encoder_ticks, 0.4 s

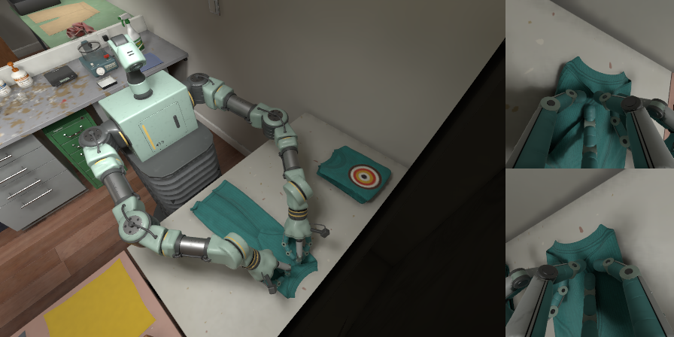R joints 81 14 -80 53 -115 64 -24, 742 -27 24, 43 41 -80, -57 -56 -59, 14, tips 0 -15 146, 13 7 147, -13 8 146. L joints 87 16 -95 54 -99 55 -23, 742 46 25, 43 -41 -81, 57 -56 59, 14, tips 0 15 147, 13 -7 147, -13 -8 146. Torso joints 243. Base. Camera 896 -237 901, -48 39 -78, 69 72 -6
2974,2203,1135,2649,739,2774,1771,14,0,-15,146,13,7,147,-13,8,146,3042,2232,967,2664,919,2678,1787,14,0,15,147,13,-7,147,-13,-8,146,243,0,0,2048

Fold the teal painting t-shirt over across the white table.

2969,2211,1136,2653,742,2771,1765,15,0,-15,146,13,8,146,-13,8,146,3038,2241,968,2668,921,2676,1782,15,0,15,146,13,-7,147,-13,-8,147,243,0,0,2048
